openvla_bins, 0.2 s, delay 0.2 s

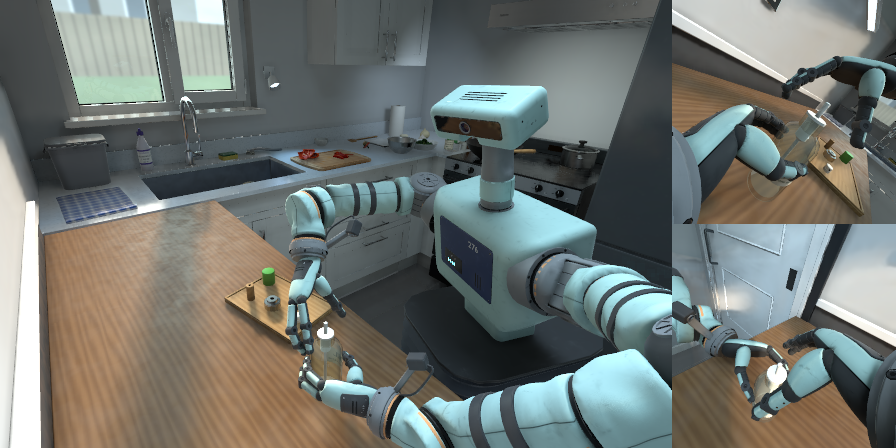R -18 167 560, 41 90 12, -56 35 -75, 81, tips 12 -10 103, 20 89 104, 5 88 106. L -15 225 579, -28 -25 93, 96 -10 26, 48, tips 13 -9 105, 18 -69 105, 4 -70 105. Base. Camera 525, 2 -91 -42

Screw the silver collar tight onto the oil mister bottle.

128 118 124 128 128 128 255 128 129 128 128 128 128 128 127 128 128 128 128 128 128 128 105 128 128 128 128 128 128 128 128 128 128 128 128
